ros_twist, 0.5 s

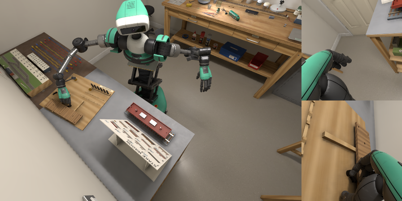R 600 -440 869, 26 -18 -95, 61 79 1, 21, tips 15 22 124, 15 72 126, 6 44 74, -10 40 66, -21 39 59. L 240 539 1029, 0 0 -100, -90 -43 1, 96, tips 15 12 123, 21 -106 124, 4 -106 125, -13 -107 122, -28 -104 102. Base. Camera 954 466 1826, -50 -22 -84, -33 94 -5

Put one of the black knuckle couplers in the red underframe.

right_twist: {linear: {x: -0.064, y: 0.011, z: 0.002}, angular: {x: 0.00, y: 0.00, z: 0.00}}
right_gripper: {position: 0.020}
right_thumb: {thumb_x: 0.000, thumb_y: 0.000, thumb_z: 0.000}
right_index: {index_x: -0.001, index_y: -0.002, index_z: -0.002}
right_middle: {middle_x: 0.000, middle_y: 0.000, middle_z: 0.000}
right_ring: {ring_x: 0.000, ring_y: 0.000, ring_z: 0.000}
right_little: {little_x: 0.000, little_y: 0.000, little_z: 0.000}
left_twist: {linear: {x: 0.000, y: 0.000, z: 0.000}, angular: {x: 0.00, y: 0.00, z: 0.00}}
left_gripper: {position: 0.096}
left_thumb: {thumb_x: 0.000, thumb_y: 0.000, thumb_z: 0.000}
left_index: {index_x: 0.000, index_y: 0.000, index_z: 0.000}
left_middle: {middle_x: 0.000, middle_y: 0.000, middle_z: 0.000}
left_ring: {ring_x: 0.000, ring_y: 0.000, ring_z: 0.000}
left_little: {little_x: 0.000, little_y: 0.000, little_z: 0.000}
cmd_vel: {linear: {x: 0.000, y: 0.000}, angular: {z: 0.000}}
